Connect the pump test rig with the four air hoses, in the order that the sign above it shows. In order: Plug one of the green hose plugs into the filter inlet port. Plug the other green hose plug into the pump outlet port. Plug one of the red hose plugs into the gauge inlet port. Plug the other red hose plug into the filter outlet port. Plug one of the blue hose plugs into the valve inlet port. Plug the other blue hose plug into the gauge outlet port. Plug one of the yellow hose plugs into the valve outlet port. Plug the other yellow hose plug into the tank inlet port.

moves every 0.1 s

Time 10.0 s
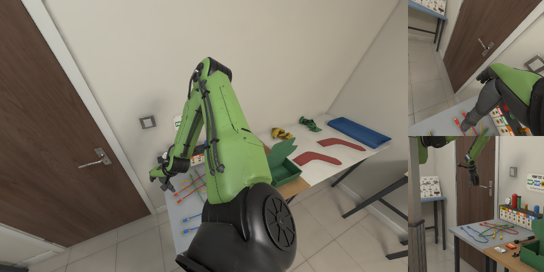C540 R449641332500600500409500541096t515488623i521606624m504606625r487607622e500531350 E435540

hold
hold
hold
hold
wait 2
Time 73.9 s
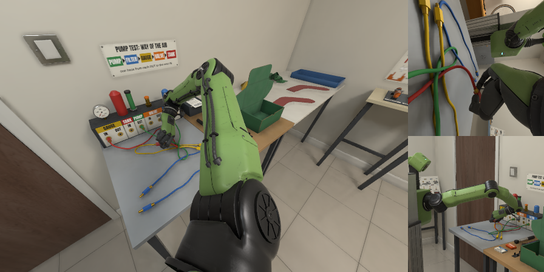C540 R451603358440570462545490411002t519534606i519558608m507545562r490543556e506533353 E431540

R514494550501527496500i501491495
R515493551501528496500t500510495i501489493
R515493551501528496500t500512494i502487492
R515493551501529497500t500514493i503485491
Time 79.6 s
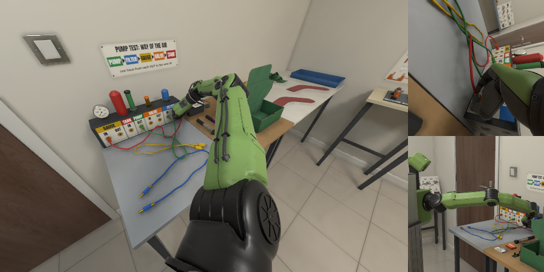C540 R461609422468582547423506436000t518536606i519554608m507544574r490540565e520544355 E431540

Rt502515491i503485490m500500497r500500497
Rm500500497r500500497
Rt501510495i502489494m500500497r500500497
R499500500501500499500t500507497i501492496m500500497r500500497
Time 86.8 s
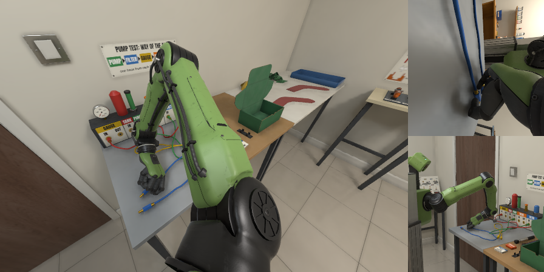C540 R448618311463569437586500449013t517527606i518567607m506544574r490540566e482523344 E431540

Rt501505500i500495500
hold
Ri501495500
Ri500495500
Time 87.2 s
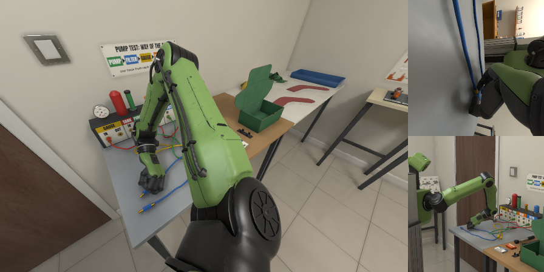C540 R448618311463569437586500449006t517532606i518562608m506544574r490540566e482523344 E431540

Rt500502500i500495500
Rt501502499i501497499
Rt501510495i502490494m500500498r500500498
Rt502517490i503484489m500500497r500500497
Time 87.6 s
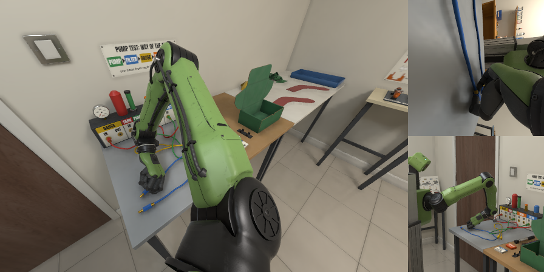C540 R448617311463569437586500449004t517533606i518559607m506544573r490540565e482523344 E431540

Rt503519489i504482488m500500497r500500497
Ri503482490m500500497r500500497
Rt503520489i503481489m500500497r500500497
R500499500t501515492i503485491m500500497r500500497
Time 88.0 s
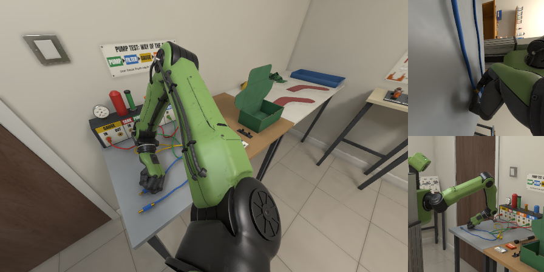C540 R448617311463569437586500449001t518534605i518558607m506544569r490540561e482523344 E431540

R500491500499502499500i503485491m500500497r500500497
R499481502497505498500t501514492i503486491m500500497r500501497
R498474512497511497500t500510495i502490494m500500497r500501497
R495472524497517495500t500507497i501492496m500500497
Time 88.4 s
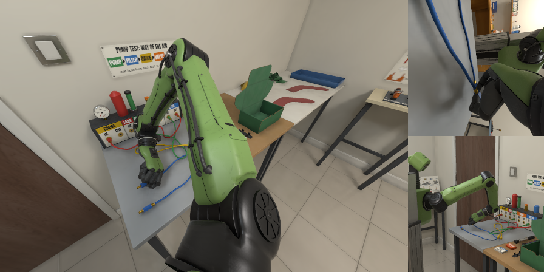C540 R447611313459568439581496442001t518534605i519558607m506544565r490541557e488522346 E431540

R492476539498523495500r500501498
R490482549498528495500t500509496i502490495m500501498
R491487555499530496500t500508496i502491495r500502499
R492491556500531496500t500510495i502489494
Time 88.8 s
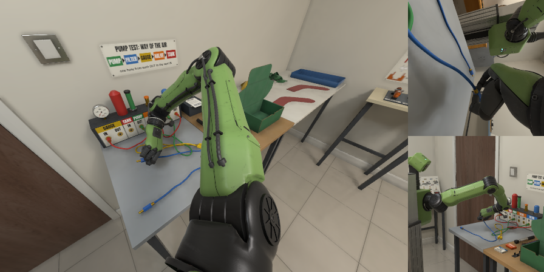C540 R442602336442570459548489413002t518534606i519558608m506545563r490543555e506527351 E431540

R492493556500531496500t501512493i502488492
R493494556500531497500t501514492i503486491
R494496557499532498500t502516491i504484490
R494497557499533499500t502518489i504482488
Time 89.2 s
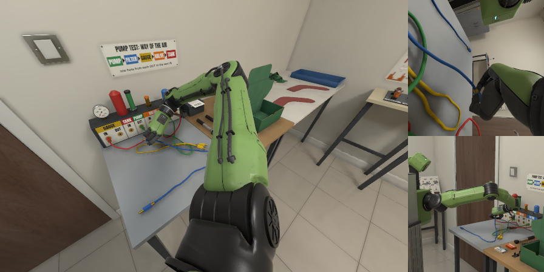C540 R439600362433573488503486401002t518534606i518558607m506545563r490544555e518535353 E431540

R494498556499533499500t502519489
R494500554499533498500
R492504551500533498500
R490507546501532498500
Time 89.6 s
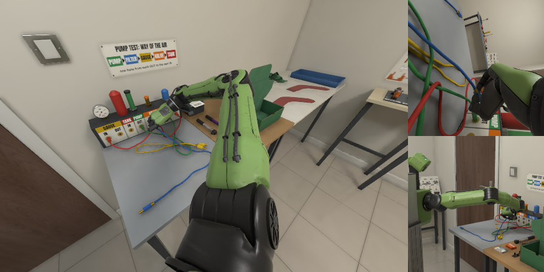C540 R436601385436575519456485411002t519534606i518558607m506545563r490544555e524540354 E431540

R490510534502527497500
R490512522503521496500
R490512512504515496500
R492510506504510497500
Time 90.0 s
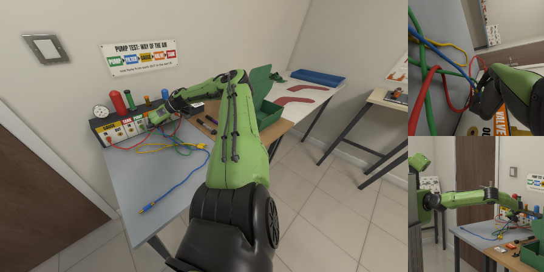C540 R433605395448577538432491427002t519534606i518558607m506545563r490544555e523540354 E431540

R493509504504508497500t501517490i504483489
R494508502503506497500t500513493i503487492m500501499
R496504500502504498500t499508496i502491495r500500499
hold
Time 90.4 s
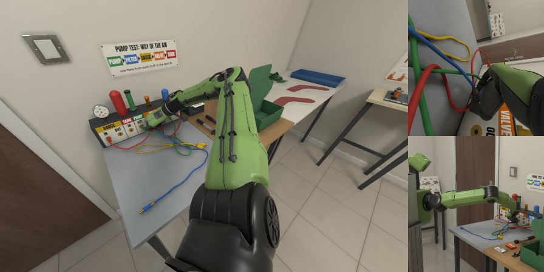C540 R431608396454577545427496432003t518534606i518558608m506546562r490544555e521538354 E431540

R501500500r499500500
R501500500t500508496m500499501
hold
hold
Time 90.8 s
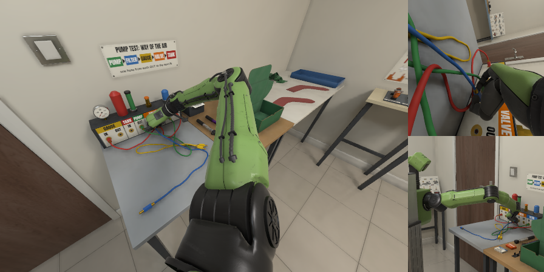C540 R431609396454577545427496432002t518534606i519558608m506545562r489544555e521539354 E431540

R499500502499502498500
R498500504499503495500
R497501504499504494500
R497501503499504494500
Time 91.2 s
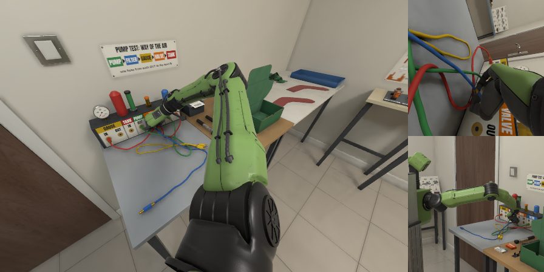C540 R431609397460580546424500435002t518534606i519558608m506545563r489544555e517536353 E431540

R497501503500503495500
R497500503502501496500
R496499504503500496500
R496499504503500496500
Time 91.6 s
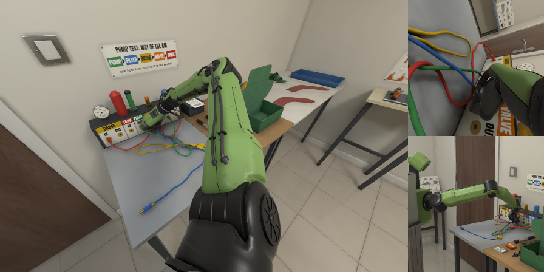C540 R430609399468581549423507437002t518534606i519558608m506545563r489544555e512533353 E431540

R496500504503500496500
R497500505503500497500
R497499507503500497500t501510495i502489494r501500501
R497499508503500497500t501512494i502487493
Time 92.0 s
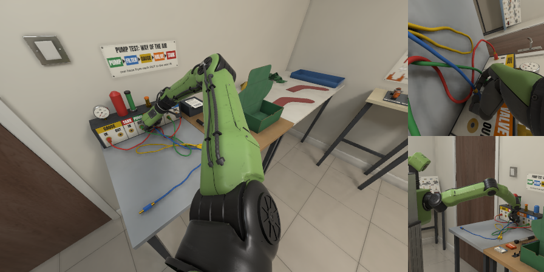C540 R429609401471581552423513437002t519534605i521558607m506545563r490544555e507531352 E431540

R497499506t501516492i501485491
Rt501517491i502483490
Rt501519489i503481487
Rt501520488i503480486
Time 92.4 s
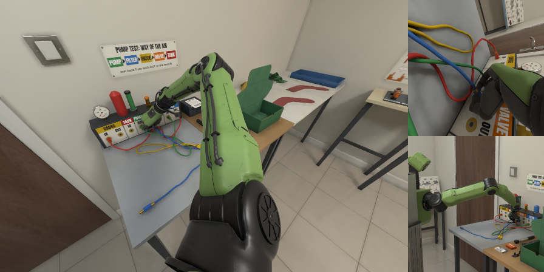C540 R428609401472580553424515437002t518535605i519558608m506545563r490544556e506530352 E431540

Rt502520489i504480487
R500499501499500501500t501514493i503485491m500500503r500499502
R500499498498500502500t500503498i500497497m500499506r500497506
R502499496497500503500t499495501i499505499m500499510r500499507
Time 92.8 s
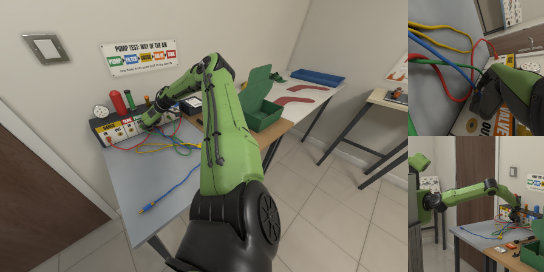C540 R428609400471581551423512437002t518534605i518559608m506544567r490541560e507530352 E431540

R505499494496500505500t499494502i499507500r500498507
R507499491494500505500t499494501i499506500m500500505r500499505
R507499492493500505500t500498500i500502500
R504500494495500503500m500500501
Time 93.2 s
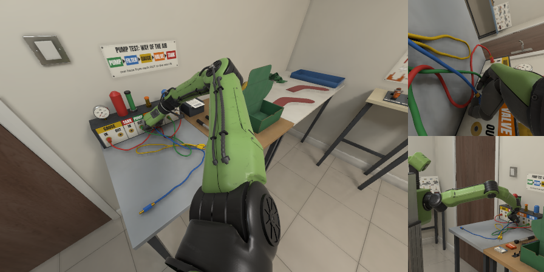C540 R431609397465583544423502436011t517528606i518565608m506543574r490540566e513533353 E431540

hold
hold
hold
R501499501499500501500t500504500i500496500
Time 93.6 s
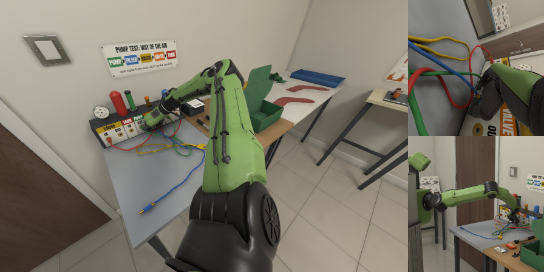C540 R431609397465583544423501436010t517529606i518565608m506543574r490540566e514534353 E431540

Rt500505500i500495500
R500499501500500500500i500495500
Ri500495500
R499500501502500498500t500501500i500495500
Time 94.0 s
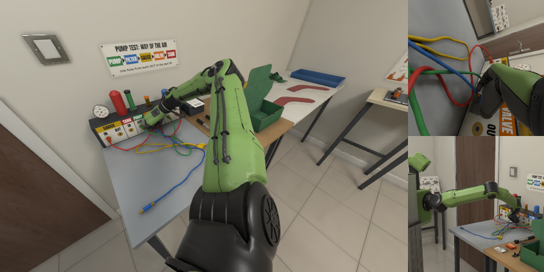C540 R431608397465583543423501436002t517534606i518559608m506543574r490540566e514534353 E431540

R498500503503500497500t500502500i500495500
R497500505503500497500t500503500i500495500
R497500505503500496500t500503500i500499500
R497499507503500496500t500502498i501497498
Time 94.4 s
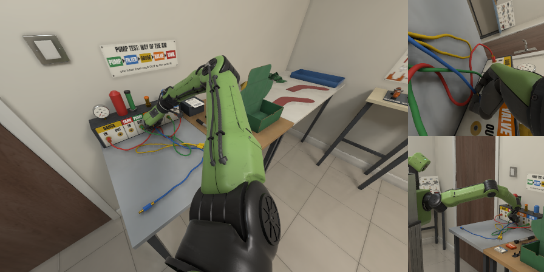C540 R430609399469583547424508436000t518536606i519556608m506543574r490540566e510532353 E431540

R497498509503501497500t500508495i502490495m500500498r500500497
R496499510503501498500t501514491i503485491m500500497
R496497510503501498500t501516491i503484491m500500497r500500497
R495498511503501498500m500500497r500500497
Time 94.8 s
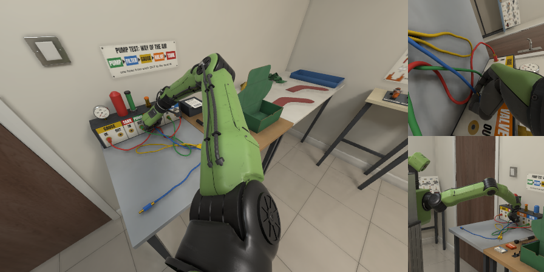C540 R429609399472583548424512436000t520535605i519555606m506544571r490540563e506530353 E431540

R495499512503501498500m500500497r500500497
R496499514504501498500i503485492m500500497r500500497
R498498512503501498500
Rm500500497r500501497
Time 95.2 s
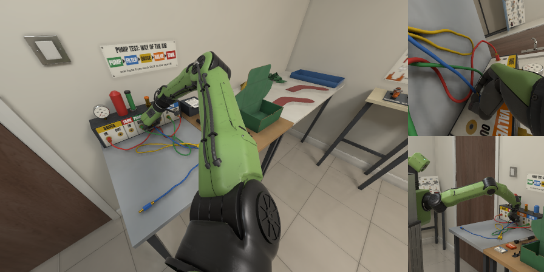C540 R428609401474583550425516436000t520535605i519555605m506544568r490540559e503529353 E431540

R499498511501502501500
R500498509500502503500m500500497r500501498
R502498506499502504500
R503498503497502504500m500501498r500501499
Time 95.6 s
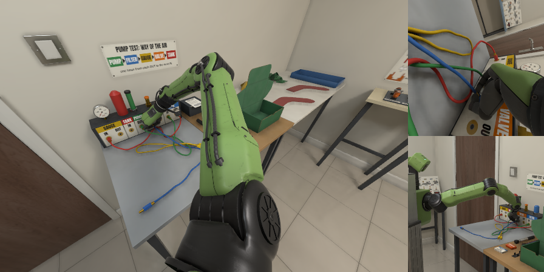C540 R429608400472582549424513436000t520535605i519555606m506544564r490542557e506530353 E431540

R504499501497501504500
R503499500498501503500
R503500501
Rt501516490i504483490r500501499
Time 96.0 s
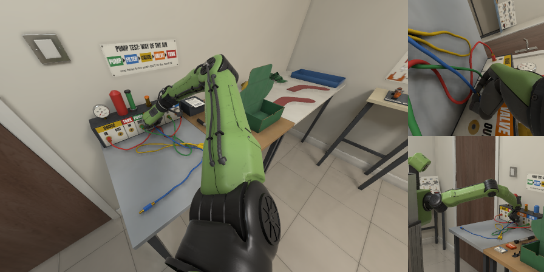C540 R430608399469583547423508436000t519536606i519556608m506545563r490542556e509531352 E431540

hold
Rt501516490
R501499500500500500500t500511494i502489493m500500502r500499502
R501497499500499501500t499500499i500501498m500499507r500497506
R502493497498498502500t499492501i498510499m500499509r500499507
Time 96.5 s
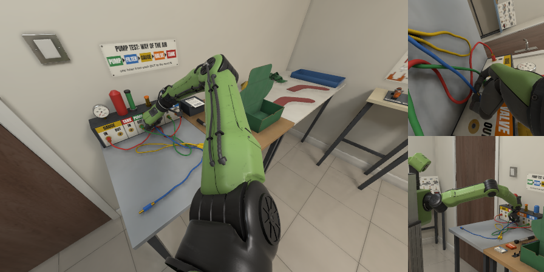C540 R430608399469583547424507436000t519537606i522555608m506544566r490542558e510531352 E431540

R503487494497495503500t499490502i496512500m500499508r500499508
R505482492495492505500t499491502i497510501r500499505
R508480491494490506500t500497499i499503500m500500502
R509482488494489507500
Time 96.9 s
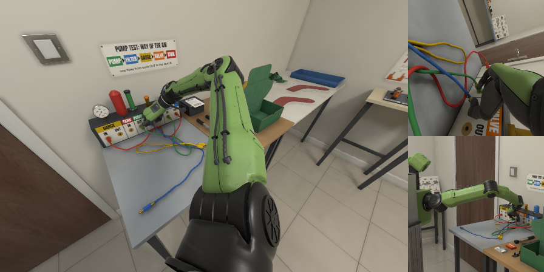C540 R432601396459583537431498428013t517527607i517567608m506543574r490540566e514532353 E431540

R509485485495488506500
R506491489497492504500
hold
R500500499
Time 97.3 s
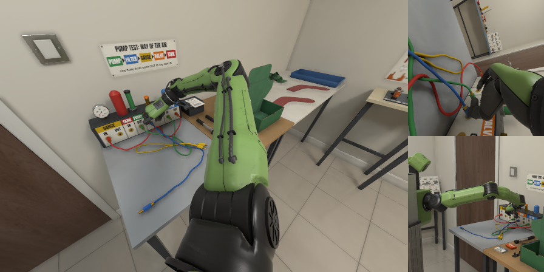C540 R434597392450582528440490421013t518527606i517567607m506543574r490540566e518534353 E431540

hold
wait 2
R500498500e500497500
R500493500e500491500
R500485499e500484500
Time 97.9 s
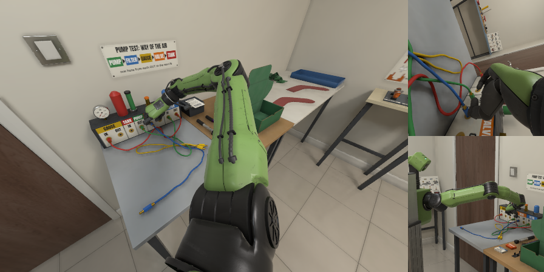C540 R434597392450582528440490421013t518527606i517567607m506543574r490540566e518533353 E431540

R500477499e500479500
R500472499e499475500
R500471500e499475499
R500474500e499476500
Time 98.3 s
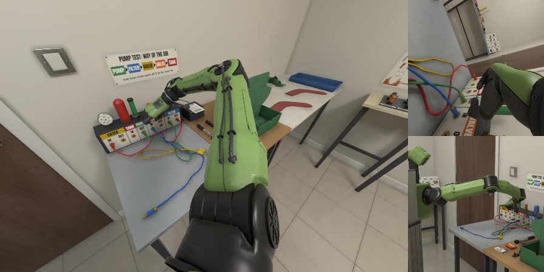C540 R433596392450582528440490421013t518527606i517567607m506543574r490540566e518532353 E431540

R501476499e500477500
R501478499e500478500
R501478499e500478500
R500482499e500479500
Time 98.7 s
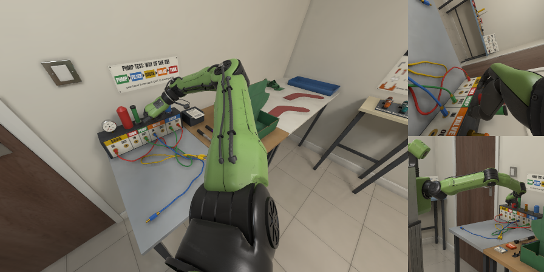C540 R433596392450582527440490421013t518527606i517567607m506543574r490540566e518533353 E431540

R500489499e500486500
hold
hold
hold
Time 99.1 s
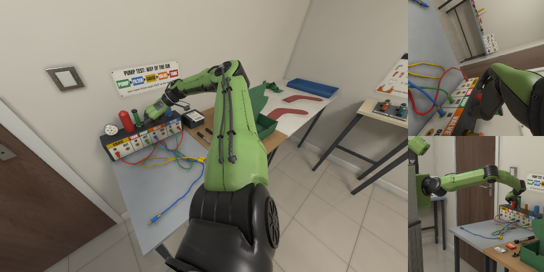C540 R434598391450582528440490421013t518527606i517567607m506543574r490540566e518534353 E431540

hold
hold
B498500504
B491500517
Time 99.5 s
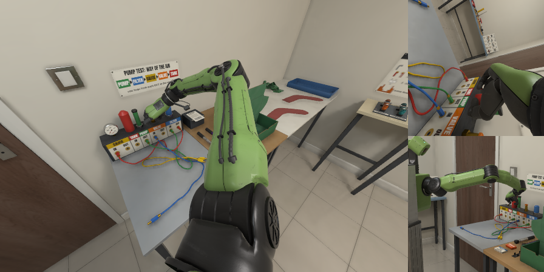C540 R434598391450582528440490421013t518527606i517567607m506543574r490540566e518534353 E431540

B482499536
R500498498500500500500 B476499550
B474499552
B478499543
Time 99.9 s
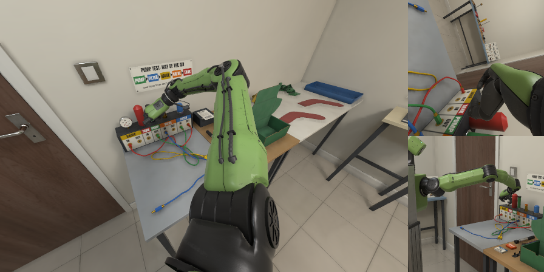C540 R433597391450582528440490421013t518527606i517567607m506543574r490540566e518534353 E431540

B487500527
R500501501
R500502502
R500501501
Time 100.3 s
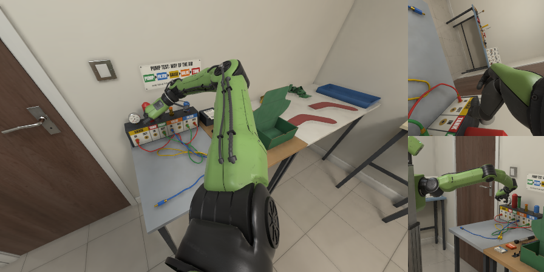C540 R434598391450582528440490421013t518527606i517567607m506543574r490540566e518534353 E431540

hold
hold
hold
hold
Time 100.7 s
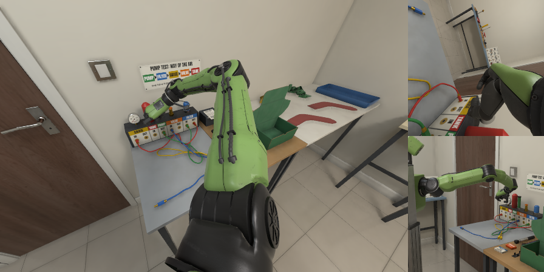C540 R434598391450582528440490421013t518527606i517567607m506543574r490540566e518534353 E431540

R500507489500495499500
R500514475500488499500
R501521462500483499500
R503525454499479499500
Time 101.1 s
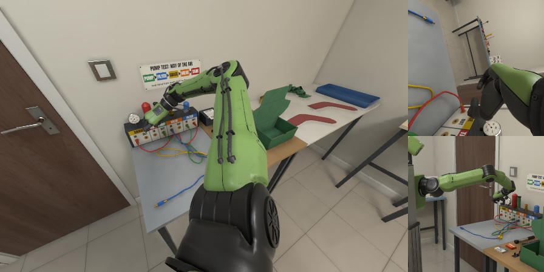C540 R434603382448583520452491413013t518527606i517567607m506543574r490540566e518535353 E431540

R505527450499477499500
R506527448499477500500
R508527446499477500500
R510526446499477501500
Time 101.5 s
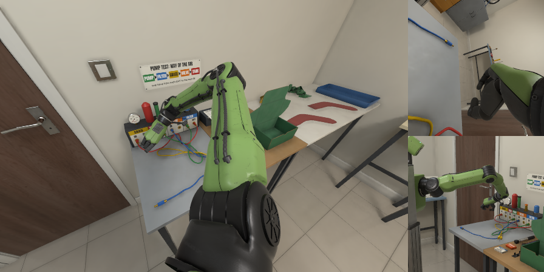C540 R436615359444583501483490402013t518527606i517567607m506543574r490540566e515536353 E431540

R511524447499478502500
R513523446500478502500
R515523446500478503500
R517522447500479504500
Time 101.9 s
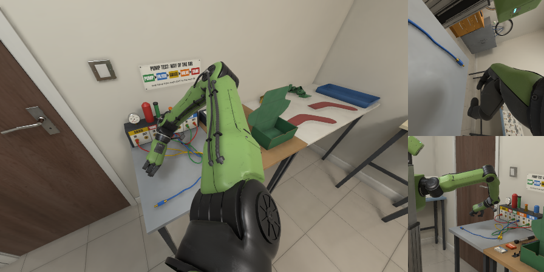C540 R442625336444581483516490402013t518527606i517567607m506543574r490540566e510536354 E431540

R518520448499480504500
R519517451500482504500
R517514459500485504500
R514510469500488504500
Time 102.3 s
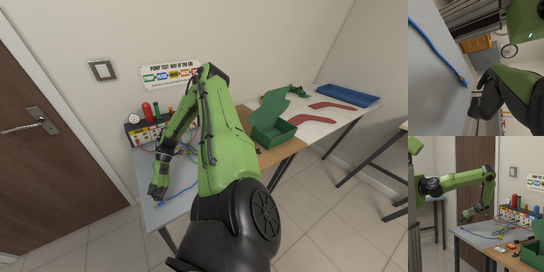C540 R450633315445578468542492409013t518527606i517567607m506543574r490540566e503536353 E431540

R509506483500493502500
R503501494
hold
hold
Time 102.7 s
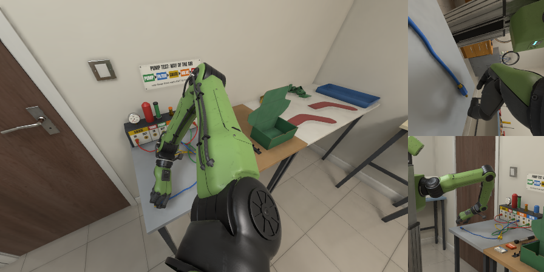C540 R452634310446576465547493412013t518527606i517567607m506543574r490540566e501536353 E431540

R506502502497497506500
R512505503494494511500
R512509503497495508500
R507512501502498503500
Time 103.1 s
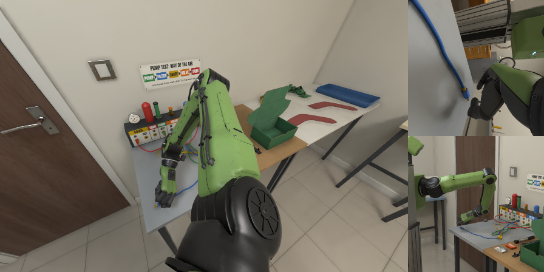C540 R455636311441569458553493415013t518527606i517567607m506543574r490540566e504540354 E431540

R502512500505500498500
R500510499506501496500
R499508500506501495500
R500507500505500496500
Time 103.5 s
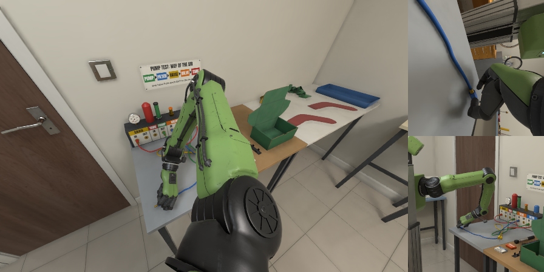C540 R456641311444574463552498415013t518527606i517567607m506543574r490540566e501540354 E431540

R500507499504500497500
R500505499503500498500
hold
R500501500
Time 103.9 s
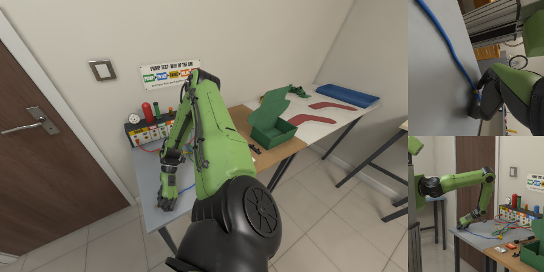C540 R456643311446577467552500415013t518527606i517567607m506543574r490540566e498539353 E431540

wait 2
Rt500504500i500496500
Rt500505500
Ri500495500
Ri500495500
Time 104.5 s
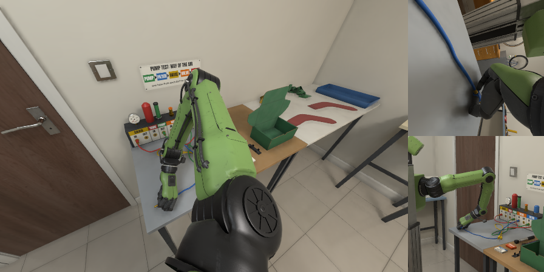C540 R456643311446577467552500415007t517531606i518563607m506543574r490540566e498539353 E431540

hold
Rt500502500i500495500
Rt501501499i501497499
Rt501510495i502490495m500500497r500501498
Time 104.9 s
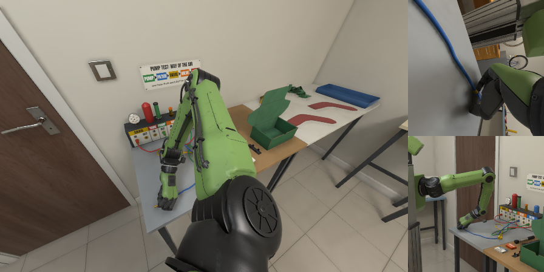C540 R456643311446577467552500415004t517532606i518560608m506543574r490540566e498539354 E431540

Rt502517490i503484489r500500497
Rm500500497r500500497
Rt502517491m500500497r500500497
Rt502517490i501484490m500500497r500500497
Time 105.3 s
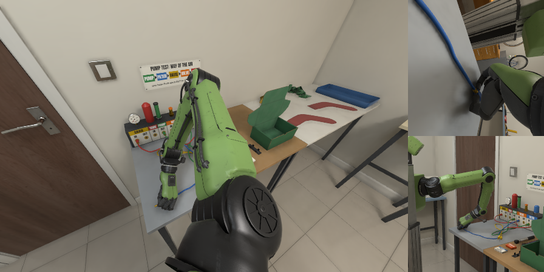C540 R456643311446577467552500415001t518535605i521558606m507543570r490540562e498539354 E431540

R499500501t502519490i501482490m500500497r500500497
R499494501497501499500m500500497r500500497
R499487502493502498500
R499482505490503496500t502515492i502485491m500500497r500501497
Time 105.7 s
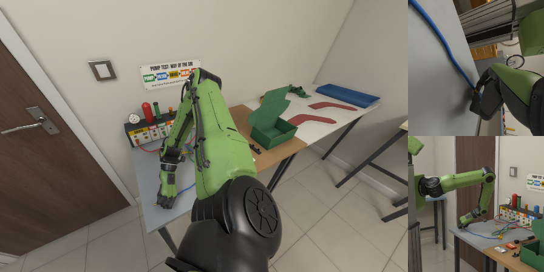C540 R456640312447577464551495414001t518535606i519558607m507543566r490540559e499539354 E431540

R500479509489503495500t502511494i501489494m500500497
R500480516490505495500t502508496i501491496m500500497r500501498
R501483520492507495500t501508496i502492496m500501498r500501499
R502490514495505496500t501510495i502490495r500502499
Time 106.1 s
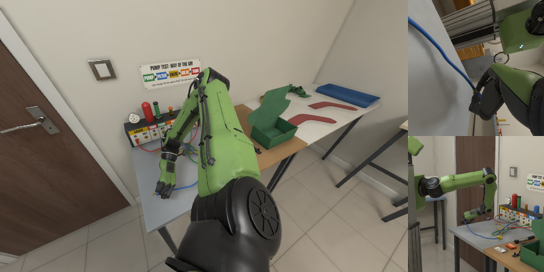C540 R456632317450575457544479413002t519534606i519558607m507544563r490542556e505540354 E431540

Rt500508496i501492496m500502499
Rm500501500
hold
hold
